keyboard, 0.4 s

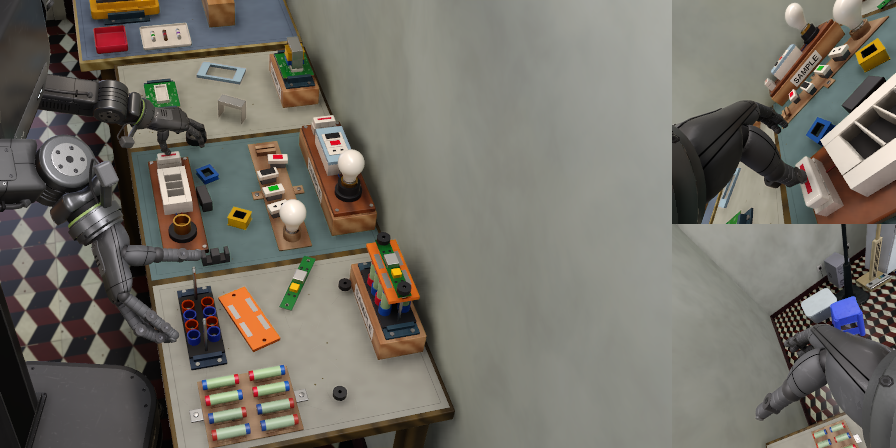R -131 809 671, 92 39 -2, -20 44 -88, 81, tips 13 -10 103, 18 89 104, 3 90 105, -11 90 102, -24 88 86. L -250 1271 1470, 23 96 18, -94 27 -22, 63, tips 12 -1 104, 20 -77 106, 5 -76 105, -9 -34 55, -18 -33 49. Base. Camera 1339, 5 71 70, 100 -6 0

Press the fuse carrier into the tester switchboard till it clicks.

R> a2 s1 L> a1 f4 s2 x1 thumb 1 -1 0
